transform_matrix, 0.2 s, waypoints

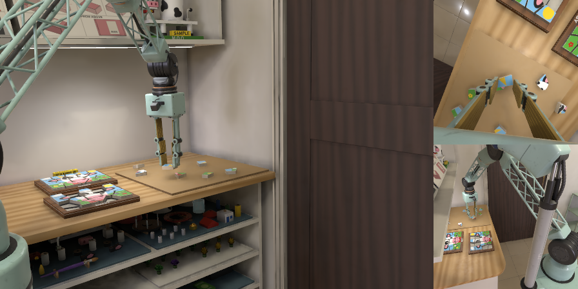R 787 453 79, 2 0 -100, -33 94 0, 45. Base. Camera -84 -884 425, 62 76 -18, 77 -64 -3
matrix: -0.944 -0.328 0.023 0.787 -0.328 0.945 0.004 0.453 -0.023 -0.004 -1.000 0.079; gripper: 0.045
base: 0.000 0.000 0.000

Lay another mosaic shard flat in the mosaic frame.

matrix: -0.800 -0.601 -0.002 0.657 -0.601 0.800 -0.002 0.484 0.003 0.000 -1.000 0.079; gripper: 0.035
